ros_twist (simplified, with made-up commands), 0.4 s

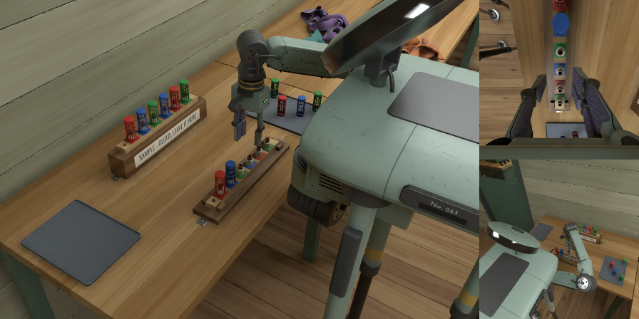R 489 -130 146, 0 1 -100, 100 0 0, 42. Base. Camera -26 730 882, 41 -65 -63, -84 -54 1

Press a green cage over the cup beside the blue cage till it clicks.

twist: {linear: {x: -0.007, y: -0.236, z: -0.006}, angular: {x: 0.00, y: 0.00, z: 0.00}}
gripper: {position: 0.042}
cmd_vel: {linear: {x: 0.000, y: 0.000}, angular: {z: 0.000}}
